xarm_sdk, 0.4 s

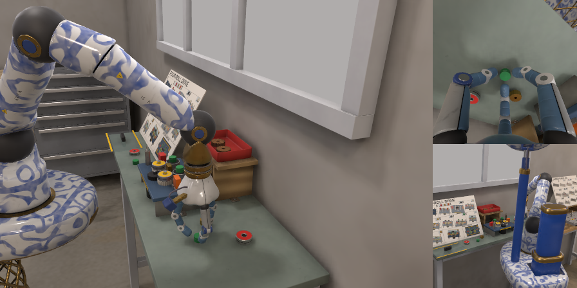R 524 -98 26, 1 0 -100, -41 91 -1, 31, tips 0 -24 146, 20 12 146, -20 12 146. Base. Camera 567 -746 502, -1 93 -37, 100 2 2
arm.set_servo_cartesian([523.7, -98.1, 26.3, -179.7, 0.3, -155.8])
arm.set_gripper_position(184)
arm.move_thumb(0.0, -23.6, 146.3)
arm.move_index(20.1, 11.8, 146.2)
arm.move_middle(-20.3, 11.6, 146.3)
base.move(0.0, 0.0, 0.0)

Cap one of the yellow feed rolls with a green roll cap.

arm.set_servo_cartesian([524.0, -98.0, 16.5, -179.7, 0.3, -155.7])
arm.set_gripper_position(188)
arm.move_thumb(0.0, -23.8, 146.4)
arm.move_index(20.3, 12.1, 146.3)
arm.move_middle(-20.6, 11.7, 146.4)
base.move(-0.1, 0.0, 0.0)
